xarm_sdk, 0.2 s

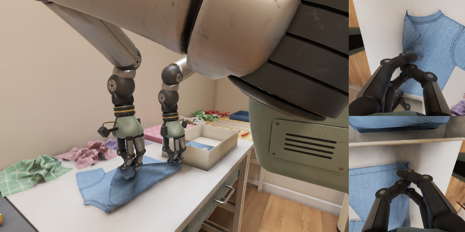R 435 -129 50, -17 -1 -98, -98 -2 17, 0, tips 0 0 141, 23 -12 140, 0 14 150, -23 -10 141. L 459 73 92, -18 0 -98, 98 1 -18, 0, tips 0 -3 140, 23 11 140, 0 -17 149, -23 13 140. Base. Camera 66 456 352, 54 -82 -19, -83 -55 5
right.set_servo_cartesian([435.2, -129.0, 50.3, 170.0, -0.3, -88.9])
right.set_gripper_position(0)
right.move_thumb(0.0, 0.4, 141.2)
right.move_index(23.0, -11.9, 139.6)
right.move_middle(0.0, 14.1, 149.9)
right.move_ring(-23.0, -10.2, 140.8)
left.set_servo_cartesian([458.8, 73.5, 92.1, -169.7, -0.1, 90.6])
left.set_gripper_position(0)
left.move_thumb(0.0, -3.2, 140.1)
left.move_index(23.0, 10.9, 139.7)
left.move_middle(0.0, -17.2, 149.3)
left.move_ring(-23.0, 12.9, 139.8)
base.move(0.0, 0.0, 0.0)

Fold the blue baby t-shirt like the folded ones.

right.set_servo_cartesian([440.9, -128.9, 47.6, 168.2, -0.5, -88.9])
right.move_thumb(0.0, 19.2, 127.0)
right.move_index(23.0, -11.9, 138.7)
right.move_middle(0.0, -13.5, 137.9)
right.move_ring(-23.0, -12.6, 139.3)
left.set_servo_cartesian([471.8, 74.3, 85.4, -168.2, -0.2, 90.6])
left.move_thumb(0.0, -20.2, 127.8)
left.move_index(23.0, 11.1, 139.6)
left.move_middle(0.0, 9.0, 138.2)
left.move_ring(-23.0, 14.1, 138.9)
base.move(0.0, -0.2, 0.0)
